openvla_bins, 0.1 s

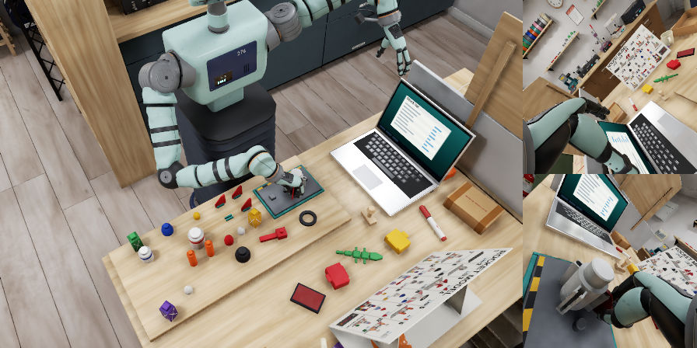R 108 61 1447, 12 58 80, 97 10 -22, 2, tips 12 30 105, 18 43 106, 1 45 105. L 383 -329 1301, 2 60 80, -56 -66 50, 81, tips 13 10 103, 18 -89 104, 3 -90 105. Base. Camera 1254, -2 -60 -80

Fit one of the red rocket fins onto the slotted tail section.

128 128 128 128 128 128 25 128 126 128 128 129 127 128 131 128 128 128 128 128 128 128 255 128 128 128 128 128 128 128 128 128 128 128 128
